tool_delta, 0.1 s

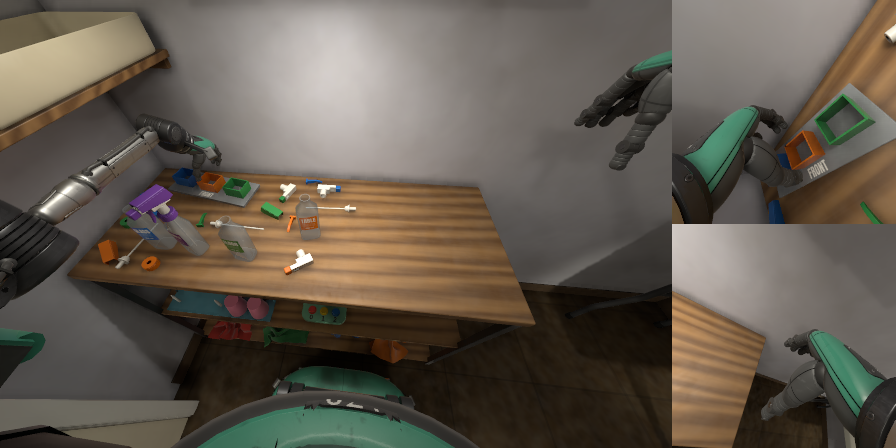R 395 187 309, 0 100 0, 28 0 96, 96, tips 15 -12 123, 21 106 124, 4 106 125, -13 107 122, -28 104 102. L -415 445 580, -33 94 6, -26 -3 -96, 72, tips 15 -3 125, 24 -90 126, 7 -90 125, -10 -40 66, -22 -39 60. Base. Camera 543, -1 78 62, 100 1 0

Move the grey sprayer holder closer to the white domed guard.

R499500500t500500500 L497497511504498502501t500500500i500500500m500499500r500500500l500500500 B500500500
